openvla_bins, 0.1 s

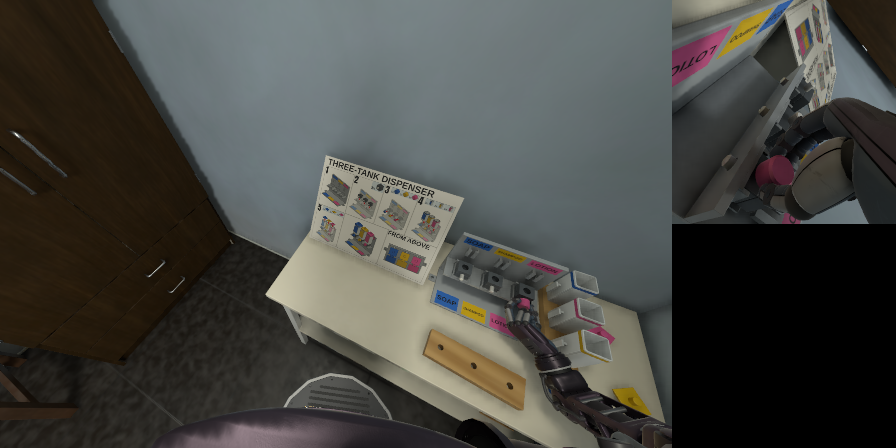R 488 213 623, 43 -74 52, -90 -34 27, 19, tips 13 23 104, 19 55 105, 6 55 105, -9 36 47, -18 35 43. Base. Head 7 52. Camera 730, 0 -61 -79

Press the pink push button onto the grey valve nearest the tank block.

128 127 128 128 128 128 13 128 128 128 128 128 128 128 128 128 128 128 128 128 128 128 128 128 128 128 128
